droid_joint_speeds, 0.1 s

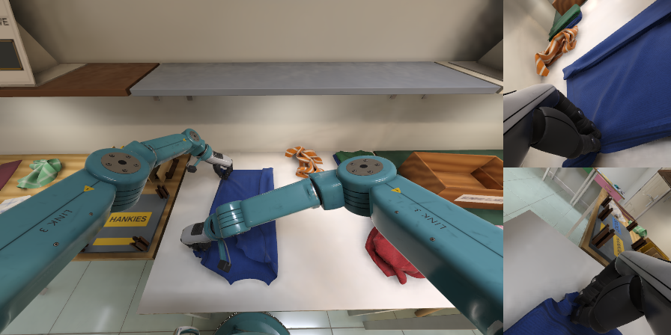R joints 81 2 -110 96 47 -36 35, 344 155 799, 1 6 -100, 18 98 6, 2, tips 15 34 125, 21 50 125, 4 52 126. L joints 86 6 -124 23 -22 53 98, 631 106 797, 0 2 -100, -25 97 2, 0, tips 14 -41 125, 22 -50 126, 5 -49 126. Torso joints 283. Base. Head -1 46. Camera 158 -2 1339, 70 -1 -72, -2 -100 0

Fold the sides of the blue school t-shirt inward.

[0.05, 0.19, 0.11, 0.29, -0.12, -0.06, 0.07, 1.00, 0.000, 0.000, 0.000, 0.000, 0.000, 0.000, 0.000, 0.000, 0.000, 0.16, 0.06, -0.04, 0.24, -0.04, -0.03, 0.16, 1.00, 0.000, 0.000, 0.000, 0.000, 0.000, 0.000, 0.000, 0.000, 0.000, 0.001, 0.000, 0.000, 0.00, 0.00, 0.00]
